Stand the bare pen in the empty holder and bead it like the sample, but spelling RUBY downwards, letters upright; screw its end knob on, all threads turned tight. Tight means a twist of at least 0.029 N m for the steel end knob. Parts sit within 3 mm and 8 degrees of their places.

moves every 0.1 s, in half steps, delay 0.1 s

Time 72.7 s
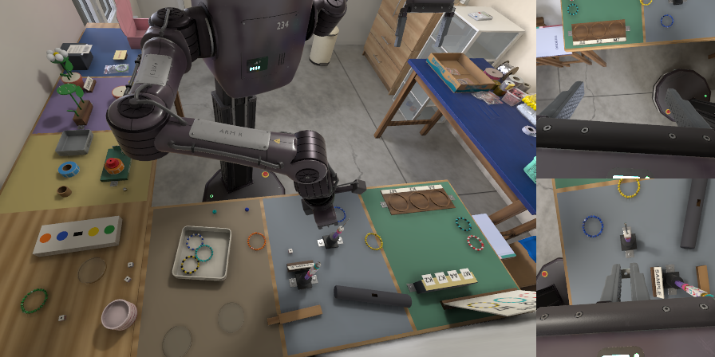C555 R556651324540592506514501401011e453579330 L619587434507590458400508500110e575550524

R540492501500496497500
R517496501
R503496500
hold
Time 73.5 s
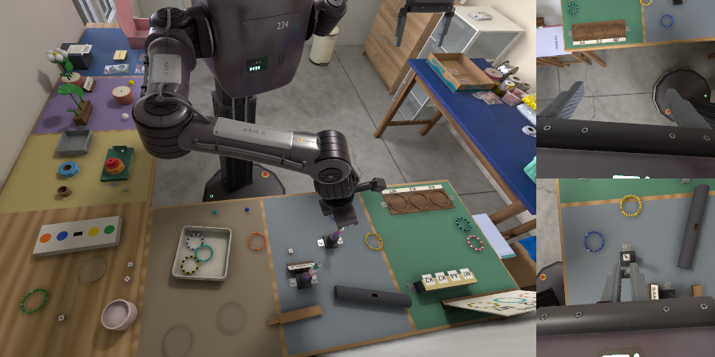C555 R564650324541591507517500401011e463578331 L619587434507590458400508500110e575550524

R493498501
hold
hold
hold
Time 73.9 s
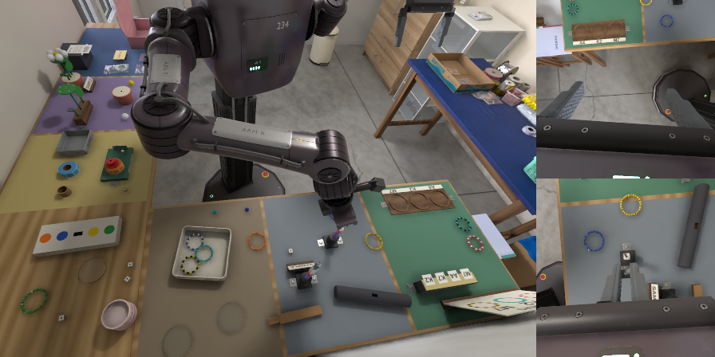C555 R564650324541591507517500401011e462578331 L619587434507590458400508500110e575550524

hold
R508500503
R518500505
R521500505
R521500505
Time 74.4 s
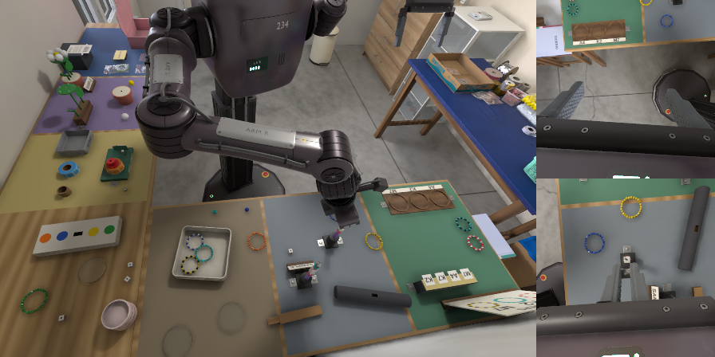C555 R566650324541591508517501401011e465579331 L619587434507590458400508500110e575550524

R517500503
R507500502
R501502501
R497504500
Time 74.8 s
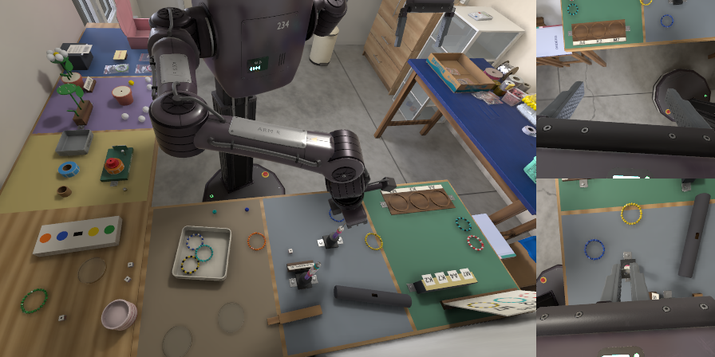C555 R570650325541591507517500401011e469579332 L619587434507590458400508500110e575550524

R496506501
R496506501
R499504501
R497502500
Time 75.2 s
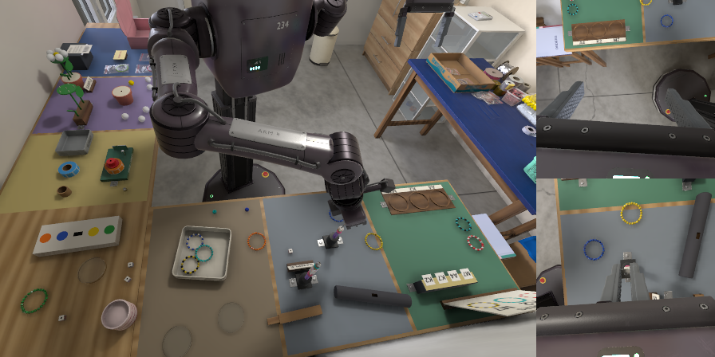C555 R570652325541591507517500401011e469579332 L619587434507590458400508500110e575550524

hold
R496500501
hold
hold
R499514501
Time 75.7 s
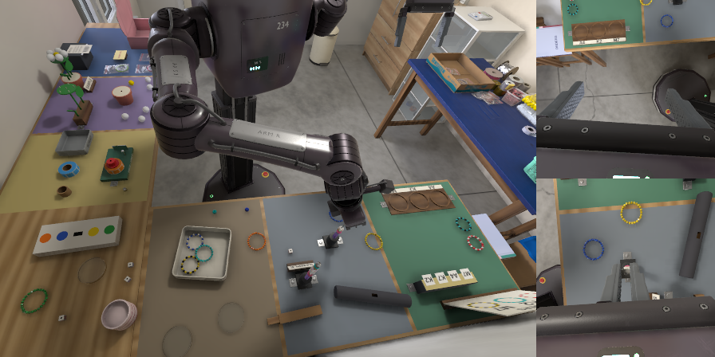C555 R570652325541591507517500401011e469580332 L619587434507590458400508500110e575550524

R499532501
R499546501
R497552500
R497546500
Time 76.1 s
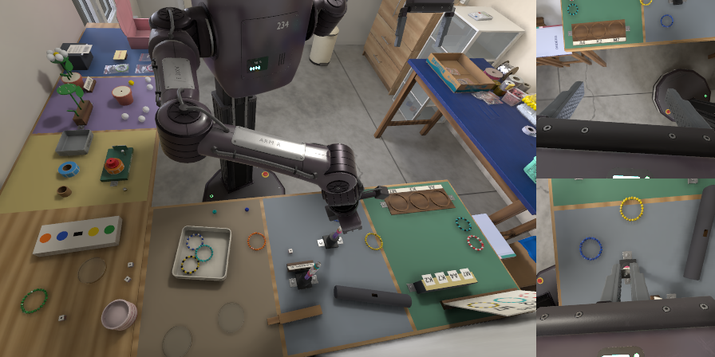C555 R571659325541591508517501401011e470583332 L619587434507590458400508500110e575550524

R497532500500500500515
R497514500
hold
hold
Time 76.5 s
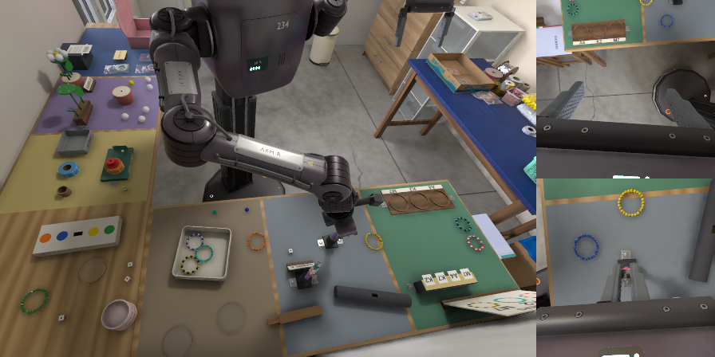C555 R571667324541591508517501401012e471586333 L619587434507590458400508500110e575550524

hold
hold
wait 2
R477496499
R452492495
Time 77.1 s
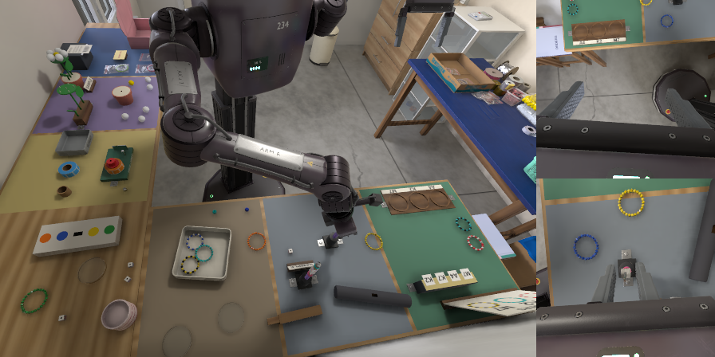C555 R571667324541591507517501401026e471586333 L619587434507590458400508500110e575550524

R424490489500504500500
R403492487500510503500
R393498488501518504500
R393502488501526504500
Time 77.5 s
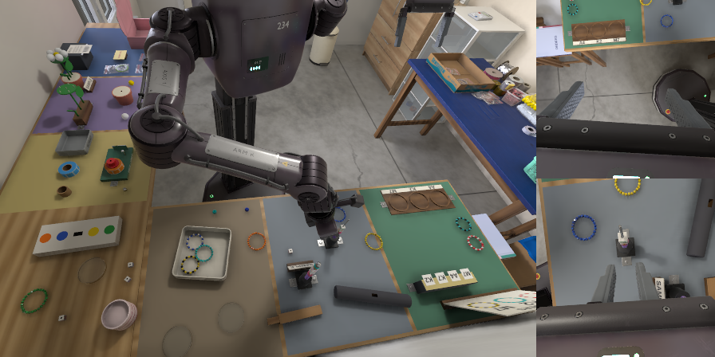C555 R555665322540591506513501401026e456586330 L619587434507590458400508500110e575550524

R393506490501530507500
R391508492501532507500e415496514
R391508492501534507500e414494520
R393510490501532504500e417494525
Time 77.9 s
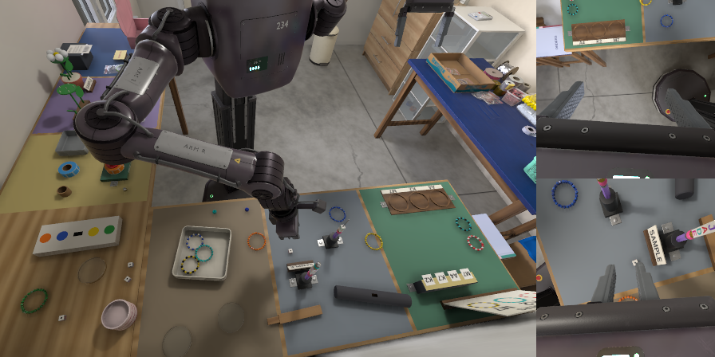C555 R532666319536593498491501400026e435585332 L619587434507590458400508500110e575550524

R391512492501532504500
R391510492501534504503
R391512492498534504500
R393512493498532504500
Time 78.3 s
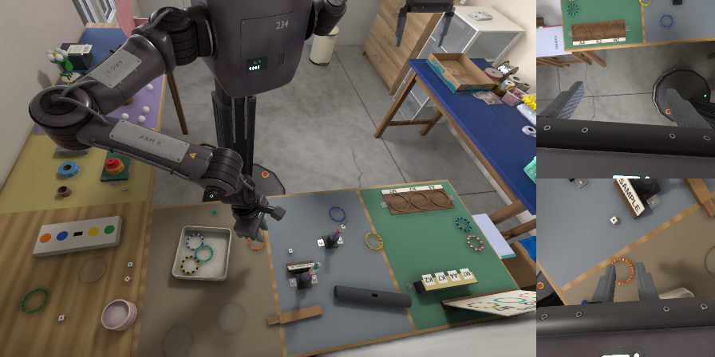C555 R511668318532594491469501405026e415584339 L619587434507590458400508500110e575550524

R393512493499532501500
R394512492499532501500
R393514493499532501500
R393514493497534500500
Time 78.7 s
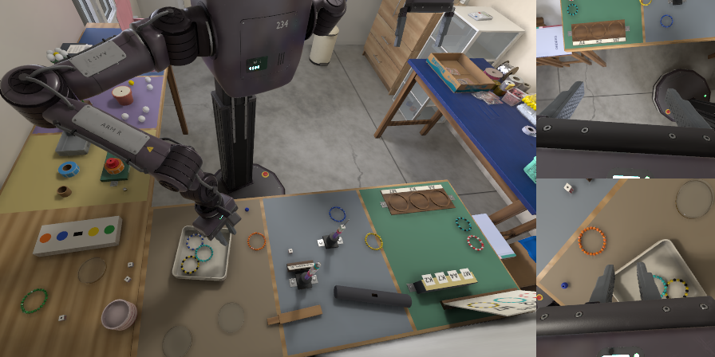C555 R484672315526595481443499418029e399584352 L619587434507590458400508500110e575550524

R394516492496534498500
R393516490496532498500
R394516492496532498500
R394516492496532498500
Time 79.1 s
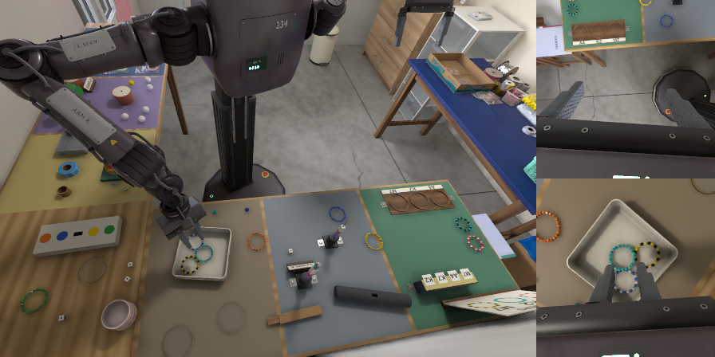C555 R460675313521594473424498435029e386580367 L619587434507590458400508500110e575550524

R394518489494532497500e472486561
R394520489494532497500e478490556 Le496494498
R397522489495532494500e484488548
R399524488495532494500e489488538
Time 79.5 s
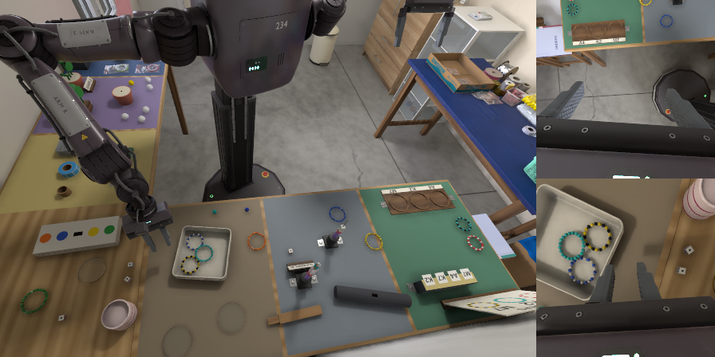C555 R439679311516593466411498454029e380577381 L619587434507590458400508500110e575550524

R407528488494524497500
R425528487496516498500
R448526488499508499500
R471518489
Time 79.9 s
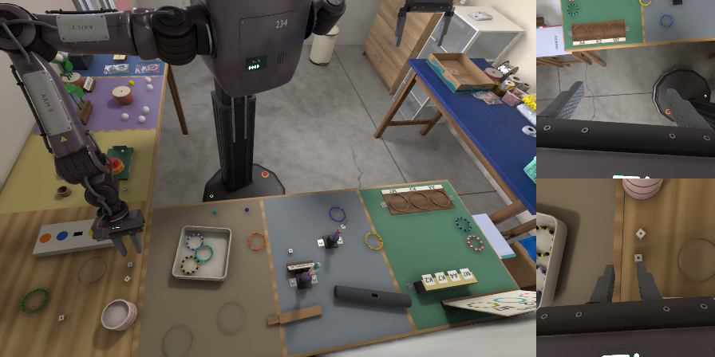C555 R416686307511591459403500474029e379575386 L618587434507590458400508500110e575549524

R486510497
R496502501
hold
hold
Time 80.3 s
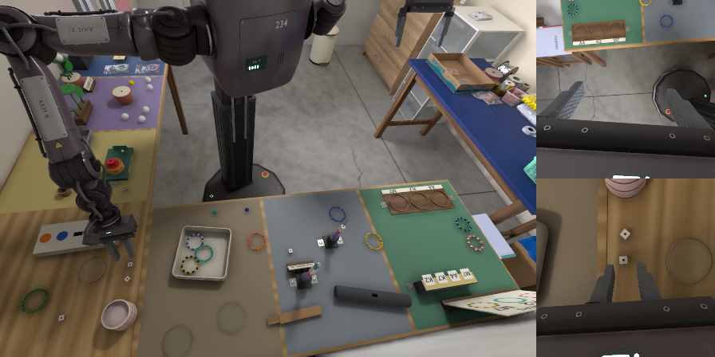C555 R412689306511591459403500475029e379575385 L618587434507590458400508500110e575549524

hold
hold
R503498503
R504498502
hold
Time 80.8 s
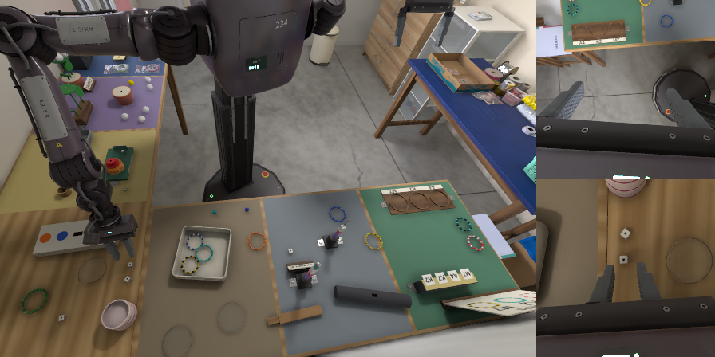C555 R412689306511591459403500475029e379575385 L618587434507590458400508500110e575549524

hold
hold
R504508496500502500500
R506518489499504501500
R505526485
